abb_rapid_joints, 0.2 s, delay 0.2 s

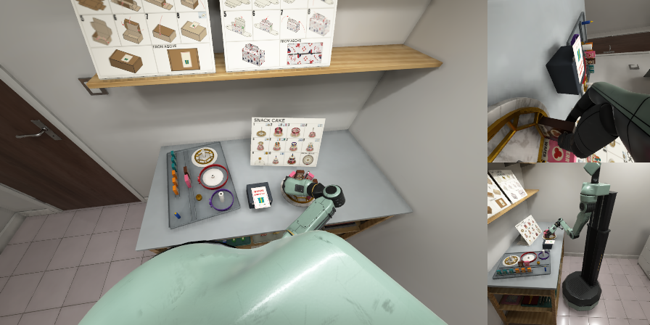R joints 93 19 85 57 -99 -141, 248 -541 880, 49 -55 -68, 73 69 -3, 5, tips 20 39 149, 21 71 150, 8 54 76, -14 51 68. Torso joints 668. Base. Head -43 52. Camera 85 -52 1641, 45 -42 -79, -68 -73 0
MoveAbsJ [92.6,19.1,84.6,56.6,-98.5,-141.2], vmax, fine, tool0;
g_MoveTo 4.6;
Set_thumb [20.0,38.7,148.8];
Set_index [21.3,71.0,150.0];
Set_middle [8.5,53.9,76.1];
Set_ring [-13.7,51.4,67.7];
Set_torso [668.0];
Set_base [0.0,0.0,0.0];
Set_head [-42.9,51.9];

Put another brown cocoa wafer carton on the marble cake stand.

g_MoveTo 7.2;
Set_thumb [19.8,36.6,148.9];
Set_index [21.3,72.0,150.0];
Set_middle [8.4,53.6,76.3];
Set_ring [-13.6,50.5,68.2];
